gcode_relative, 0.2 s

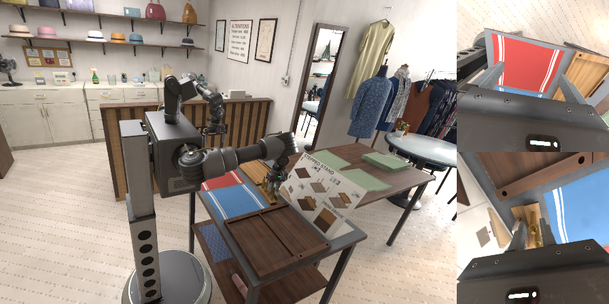R 590 -135 93, 0 0 -100, -99 11 0, 28. L 410 330 212, 0 0 -100, 100 0 0, 110. Base. Camera -165 -959 854, 42 79 -45, 90 -43 8

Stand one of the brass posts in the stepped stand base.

T1 G91 G1 X0.1 Y0.0 Z-16.8
